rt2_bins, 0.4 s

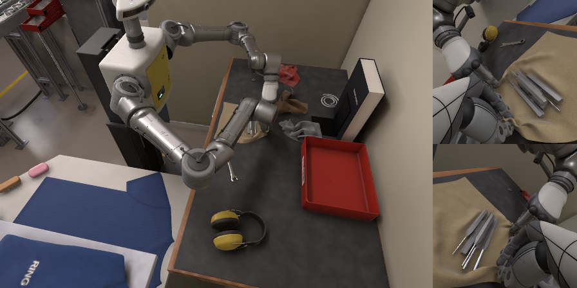R 609 -46 965, 14 0 -99, -1 100 0, 0, tips 18 47 131, 24 61 135, 6 59 133, -11 57 131. L 609 77 964, 15 1 -99, -2 100 1, 0, tips 18 -47 132, 24 -61 135, 6 -59 134, -11 -56 131. Base. Camera 561 -837 1820, -14 61 -78, 98 21 -1

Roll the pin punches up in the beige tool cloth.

0 121 128 133 127 111 128 255 128 129 128 128 128 128 128 128 128 128 128 128 119 129 133 128 111 128 255 128 128 128 128 128 128 128 128 128 128 128 128 128 128 128
